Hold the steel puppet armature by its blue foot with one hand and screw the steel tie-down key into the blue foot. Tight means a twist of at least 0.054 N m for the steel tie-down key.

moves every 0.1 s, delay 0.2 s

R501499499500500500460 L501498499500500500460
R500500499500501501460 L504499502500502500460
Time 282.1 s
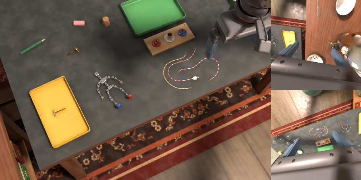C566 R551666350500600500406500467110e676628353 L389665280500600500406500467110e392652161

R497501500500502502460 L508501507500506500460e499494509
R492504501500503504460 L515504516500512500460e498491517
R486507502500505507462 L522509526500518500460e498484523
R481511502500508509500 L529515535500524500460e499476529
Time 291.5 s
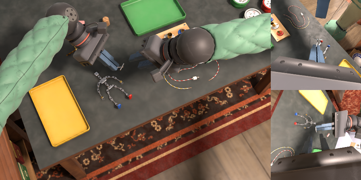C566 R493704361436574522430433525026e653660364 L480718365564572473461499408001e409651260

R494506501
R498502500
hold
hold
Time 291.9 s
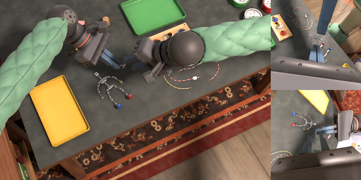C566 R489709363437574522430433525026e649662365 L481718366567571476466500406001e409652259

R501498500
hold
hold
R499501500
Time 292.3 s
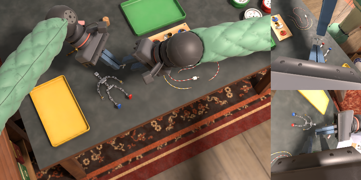C566 R488709363437574522430433525026e649663365 L481718365567571476466500406001e409652259

R497503501500501501493
R494506502
R493508502499501500500
R492508502499501500500
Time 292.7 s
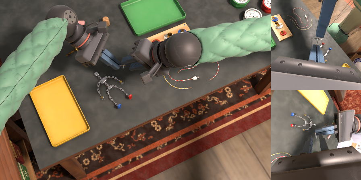C566 R487711363436574523431432526019e647664365 L481718365567571476466500406001e409652259

R493507502
R496505502
R498503501
hold
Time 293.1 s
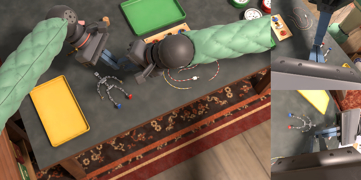C566 R484715364437574522431433527019e644666365 L481718366567571476466500406001e409652259

hold
R501498499500500500481
hold
hold
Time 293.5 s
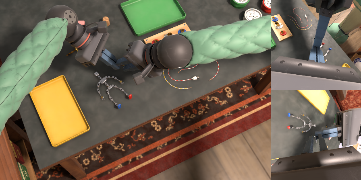C566 R483715365436574523431433527019e644667365 L481718365567571476466500406001e409652259

hold
hold
hold
L501498500500500500515
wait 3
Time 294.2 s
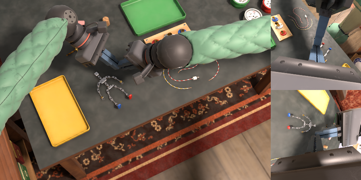C566 R483715365437574523431433527004e643667365 L481718366567570476466500406005e409652259

hold
hold
L501499499
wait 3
R503496499 L501497499
R506493498 L500496500
R510487496 L498495500
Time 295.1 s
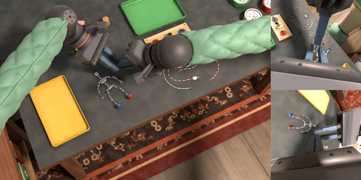C566 R483715365437574522431433527004e644667365 L481718366567570476466500406016e409652259

R514483494501499500500 L497494500500500501518
R517480494503497500500 L497494497501502503500
R518479495505493499500e515487498 L497496494503504506500
R518480496509487497500e514483497 L499500488505507511500
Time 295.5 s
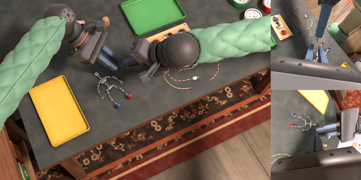C566 R487710363436574523431432526004e647665365 L480717366566571476466500406016e409652259

R516482497513481496500e515485497 L501503482506509514500e504483501
R514485499515478496500e514489497 L502505478508511517500e503481499
R514484501517476497500e514489497 L502506477510512519500e502480496
R514486500518475497500 L503510476511513519500e502484496
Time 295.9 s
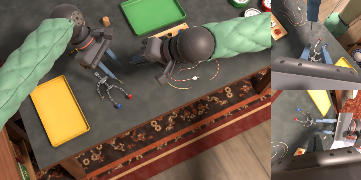C566 R494703362435573520425433500004e655658364 L479718360551582475456500410034e409646257

R514485500518475497500 L502511477512513518500e502485496
R513486500518475496500 L503511477513513518500
R513486500518474497500 L503512478513513517500
R513486500518475498500 L502514481511511514500
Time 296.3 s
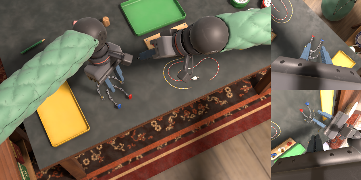C566 R500697362432572514432445452004e664650362 L480723349519597486438501421034e408635251

R513486500518476498500 L502515485510509511500
R512487500517478498500 L502515490507506508500
R511488500515480499500 L502513493504504505500e503502507
R508492500511486500500 L502510497e503503508
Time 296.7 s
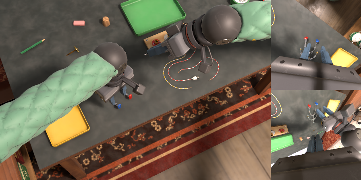C566 R505692363430571509451461422004e669649360 L480729343503600498428500430034e407633249

R506494500507491500500 L501506499
hold
R502498499501499500500 L500499499
hold
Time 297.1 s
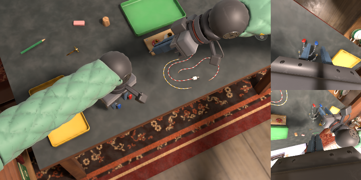C566 R507689363429571506466473410004e673649359 L480734342500600500427500432034e408633249

R501498499
hold
hold
L501502500
L501506500500500500492
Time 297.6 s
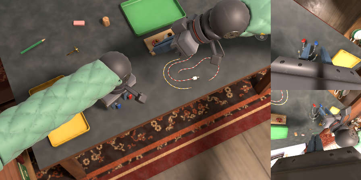C566 R508689363429570506466473410004e673649359 L480734342500600500427500432034e407633249

L501511499
L501514499
L501515499
L501513499
